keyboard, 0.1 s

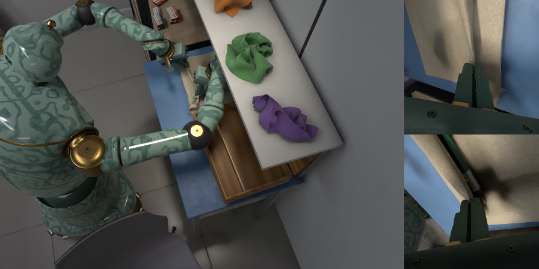R -14 1101 645, -43 89 -13, 90 43 -5, 2. L -67 1101 777, 48 86 14, -88 48 5, 2. Base. Camera 1144, 0 92 40, 100 0 0

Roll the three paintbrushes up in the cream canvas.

R> d5 f3 w2 L> d6 f3 w1 l2 x2
